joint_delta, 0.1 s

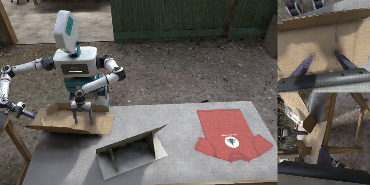R joints 63 81 -77 96 -35 63 -6, 436 -276 806, 15 84 -53, 3 -54 -84, 0. L joints 107 26 -105 98 -85 76 -116, 496 85 817, 18 -2 -98, 11 99 0, 100. Torso joints 211. Base. Camera 1574 483 2045, -75 1 -66, 3 100 -2

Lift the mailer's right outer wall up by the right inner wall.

R516504513511493511530501 L494499496500495494501501 B500500500
